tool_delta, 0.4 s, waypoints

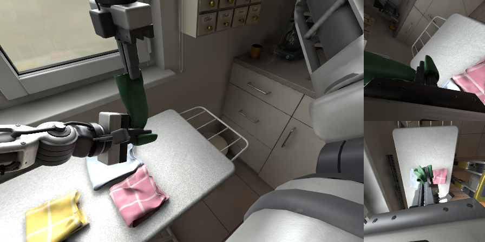R -103 170 335, 0 100 0, 73 0 -68, 4. L -97 347 320, 61 53 59, -8 78 -62, 4. Base. Head -37 43. Camera 1354, 0 68 73, 100 0 0

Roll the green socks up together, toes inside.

R495499507500500500497 L500500499500500449496 B500500500
